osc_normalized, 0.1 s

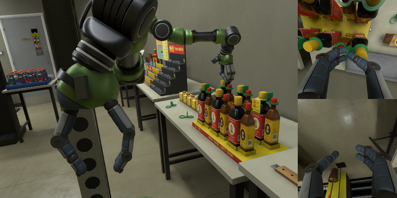R -40 -641 359, -3 -21 -98, 99 -17 1, 42, tips 0 -30 145, 12 29 147, -12 29 146. L 652 25 269, -1 -16 -99, 0 99 -16, 0, tips 0 7 143, 12 -8 146, -12 -8 146. Base. Camera -22 -933 536, 22 93 -29, 96 -26 -10

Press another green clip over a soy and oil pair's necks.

[0.000, 0.000, 0.000, 0.000, 0.000, 0.000, 0.34, 0.000, 0.000, 0.000, 0.000, 0.000, 0.000, 0.000, 0.000, 0.000, -0.002, 0.002, 0.024, 0.000, 0.000, 0.000, 1.00, 0.000, 0.078, 0.047, 0.000, -0.072, 0.035, 0.000, -0.072, 0.035, 0.000, 0.000, 0.000]
